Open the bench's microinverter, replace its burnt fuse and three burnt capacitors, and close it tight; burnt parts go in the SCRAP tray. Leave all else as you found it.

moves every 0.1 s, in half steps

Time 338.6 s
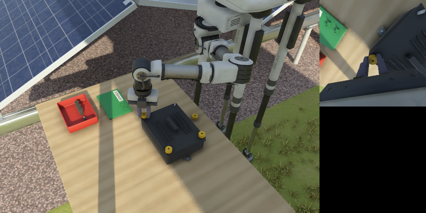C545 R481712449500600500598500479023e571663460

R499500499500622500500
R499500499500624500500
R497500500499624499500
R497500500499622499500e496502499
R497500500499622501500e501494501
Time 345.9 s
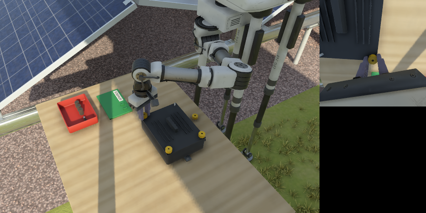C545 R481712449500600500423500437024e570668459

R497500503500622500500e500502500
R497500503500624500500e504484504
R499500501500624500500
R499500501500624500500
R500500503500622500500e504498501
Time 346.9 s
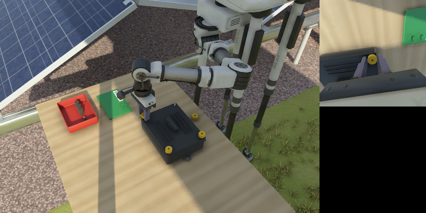C545 R481712449500600500445500583032e571668459

hold
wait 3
R500500500500450500500
R500500500500400500500
R500500500500378500500
R500500500501378501500
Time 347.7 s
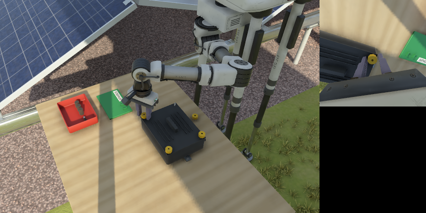C545 R481712449500600500408500540032e571665459

R500500500501378501500
R500500500500378500500
R500500500500376500500e500462511
R500500500500376500500
R500500500500378500500e499480507
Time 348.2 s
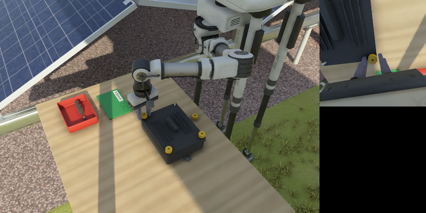C545 R481712449500600500417500444032e571656462

R500500500500378500500e500500500
R500500500500378500500
R500500500500378500500e500500500
R500500500500378500500e503502500
R500500500500376500500e501498501
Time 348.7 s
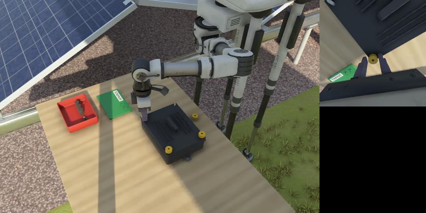C545 R481712449500600500525500403032e571656462

R500500500500376500500e503502500
R500500500500378500500
R500500500500378500500e500508497
R500500500500378500500
R500502500500378500500e500500500
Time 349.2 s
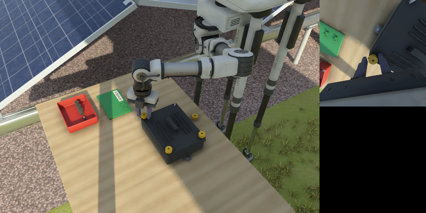C545 R481712449500600501598500480032e571655462

R501500499499376499500e501504499
R500500500500376500500
R500500500500386500483e501504499
R500498500500428500500e500516494
R500500500500472500500
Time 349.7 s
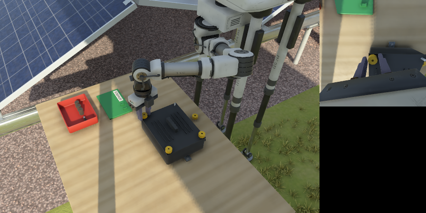C545 R481712449500600500571500570032e571657462

R500500500
hold
hold
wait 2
R500500500500548500490
R499500501500594500500
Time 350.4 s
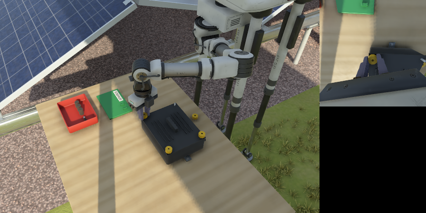C545 R481712449500600500578500563023e571658462

R499500501500614500500
R499500501500616500500
R500500500500618500500
R500500500500618500500
R499500501500616500500
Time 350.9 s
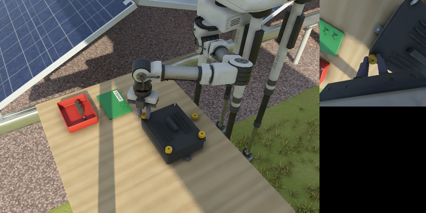C545 R481712449500600500593500463023e571665460

R499500501500616500500
R499500501500616500500
R499500501500616500500e501508499
R499500501500616500500e501496501
R499500501500618500500
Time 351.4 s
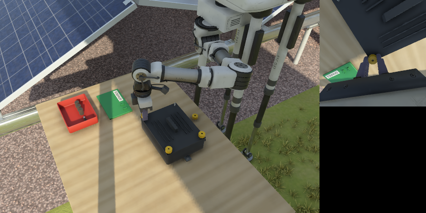C545 R481712449500600500514500401023e571668459

R499500501500618500500
R499500501500616500500e500498500
R499500501500616500500e503486503
R499500501500616500500
R499500501500616500500
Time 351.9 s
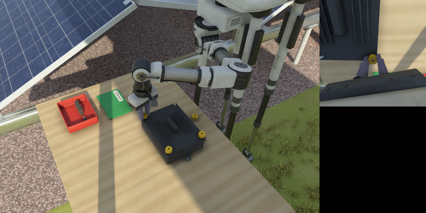C545 R481712449500600500420500440023e571668459

R499500501500618500500e500500500
R499500501500618500500e500486503
R499500501500618500500
R499500501500618500500
R499500501500612500500e499492501
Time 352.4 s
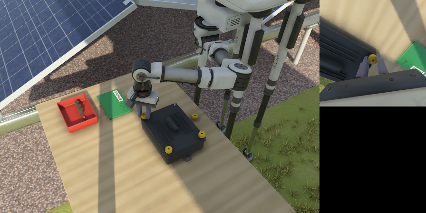C545 R481712449500600500408500539023e570669458

R499500501500574500500e503476506
R499500501500532500500
R499500501500512500500
hold
R499500501500508500510
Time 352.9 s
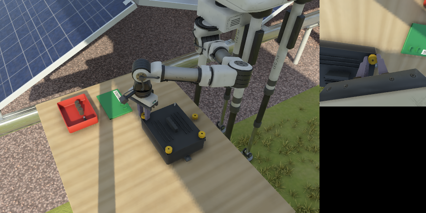C545 R481712449500600500423500564023e571666459

R499500501500506500509
hold
R499500501500506500500
hold
hold
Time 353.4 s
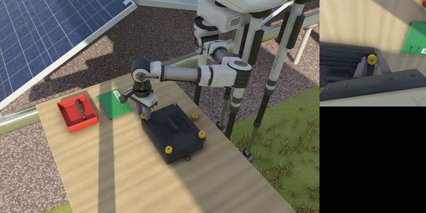C545 R481712449500600500425500566032e570666459

hold
hold
hold
R500484500500498500500
R503468500500492500500
R517462505500462500500
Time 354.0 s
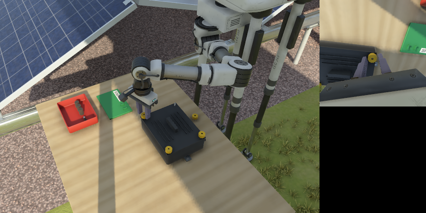C545 R481709449500600500424500565032e570665459

R536466509500430500500
R558476514500408500500
R576486519500396500500
R586494523500392500500
R590498524500392500500
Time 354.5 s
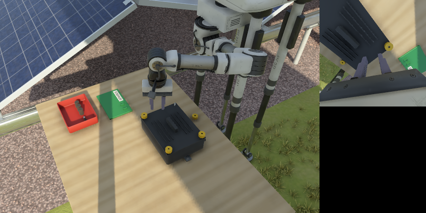C545 R497703453500600500401500489032e587657466

R593500524501392499500e588462558
R593500524501392499500e585490553
R591502523500392500500e582500555
R587506521501392501500e578492565
R580512520500392500500e570504557
